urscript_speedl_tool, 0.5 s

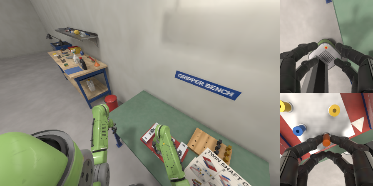R 136 781 272, 1 100 0, 34 -1 -94, 11, tips 19 -13 146, 18 14 146, -18 5 147, -18 -8 146. L -233 695 359, 0 100 0, 90 0 44, 33, tips 18 24 147, 18 -25 147, -18 -25 147, -18 25 146. Base. Camera 904, 0 64 77, 100 0 0

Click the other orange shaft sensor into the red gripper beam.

speedl(in_tool([0.006, -0.001, -0.045, 0.00, 0.00, 0.02]), a=5) # right
rq_move(181) # right
set_thumb([0.001, -0.035, 0.002]) # right
set_index([0.000, 0.031, 0.002]) # right
set_middle([0.000, 0.044, 0.001]) # right
set_ring([0.000, -0.038, 0.002]) # right
speedl(in_tool([0.000, 0.000, 0.000, 0.00, 0.00, 0.00]), a=5) # left
rq_move(190) # left
set_thumb([0.000, 0.000, 0.000]) # left
set_index([0.000, 0.000, 0.000]) # left
set_middle([0.000, 0.000, 0.000]) # left
set_ring([0.000, 0.000, 0.000]) # left
set_base([0.000, 0.000, 0.000])
